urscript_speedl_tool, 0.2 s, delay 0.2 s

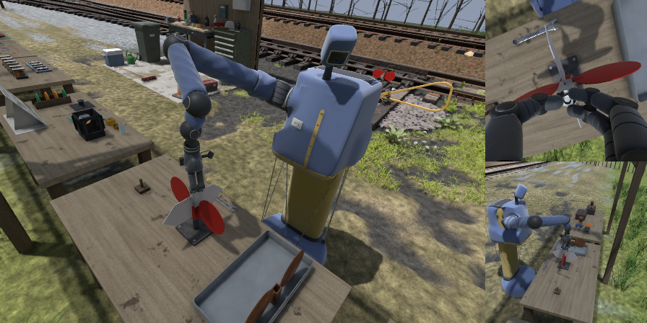R -157 688 803, 0 100 0, 40 0 -92, 6, tips 0 -16 158, 15 13 161, -15 12 161. Base. Camera 945, 4 56 83, 100 -6 0

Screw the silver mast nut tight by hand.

speedl(in_tool([0.006, 0.005, 0.000, 0.00, 0.00, 1.78]), a=5)
rq_move(255)
set_thumb([0.000, 0.000, 0.000])
set_index([0.000, 0.000, 0.000])
set_middle([0.000, 0.000, 0.000])
set_base([0.000, 0.000, 0.00])
